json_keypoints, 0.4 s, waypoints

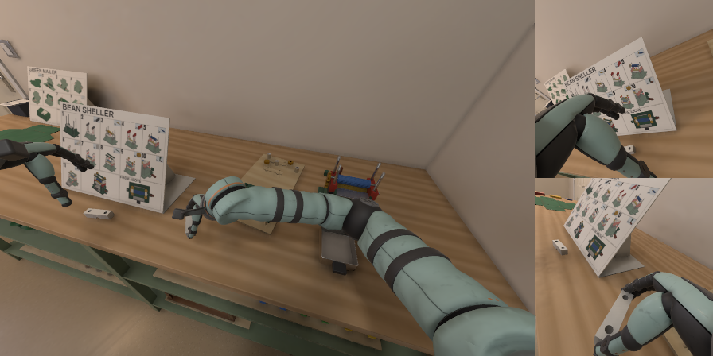R 506 84 80, -4 49 -87, 100 9 0, 72, tips 13 -1 105, 20 84 106, 5 82 105. L 522 266 232, 9 -19 -98, -99 -10 -8, 81, tips 13 11 103, 21 -89 104, 5 -90 105. Base. Camera 174 -21 476, 75 -22 -63, -24 -97 4
{"right": {"points": [511.2, 24.7, 184.2, 460.4, 80.0, 80.0, 551.9, 87.9, 80.0], "thumb": [12.7, -1.4, 104.7], "index": [20.1, 83.9, 105.9], "middle": [5.4, 82.2, 105.1]}, "left": {"points": [511.1, 288.0, 349.1, 472.5, 260.7, 227.9, 572.3, 270.7, 235.6], "thumb": [12.8, 10.9, 103.1], "index": [20.6, -89.3, 104.1], "middle": [5.1, -90.0, 105.3]}, "base": [0.0, 0.0, 0.000]}

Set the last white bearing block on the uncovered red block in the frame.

{"right": {"points": [512.0, 24.9, 183.9, 467.8, 80.3, 79.7, 544.8, 87.6, 79.6], "thumb": [13.7, 18.6, 105.7], "index": [19.9, 76.3, 107.6], "middle": [4.9, 71.1, 104.6]}, "left": {"points": [540.1, 333.3, 331.8, 513.0, 286.3, 213.6, 605.5, 325.4, 219.6], "thumb": [12.9, 10.6, 103.3], "index": [20.5, -89.4, 104.1], "middle": [5.5, -89.8, 105.3]}, "base": [-0.2, -0.4, 0.000]}
